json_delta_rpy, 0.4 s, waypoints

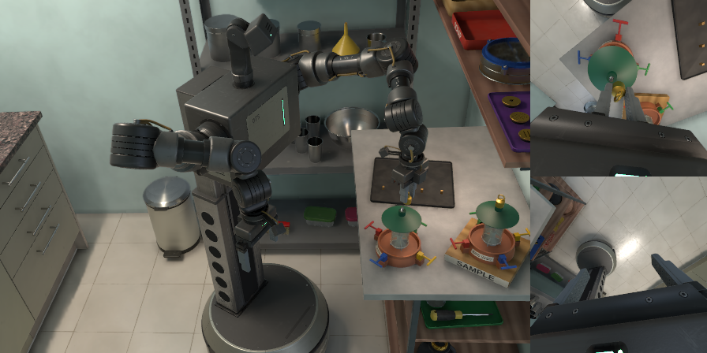R 377 -402 317, 0 0 -100, 0 -100 0, 110. L 571 70 227, -1 0 -100, 25 97 0, 23. Base. Camera 1011 -1126 1321, -49 61 -62, 81 57 -9

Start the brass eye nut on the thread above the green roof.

{"right": {"position": {"x": 0.0, "y": 0.4, "z": 0.4}}, "left": {"position": {"x": 1.7, "y": -2.2, "z": 0.6}, "rotation": {"roll": 0.0, "pitch": -0.1, "yaw": 0.5}, "grip": 0.00}, "base": {"forward": 0.1, "left": 0.0, "turn_left": 0.0}}
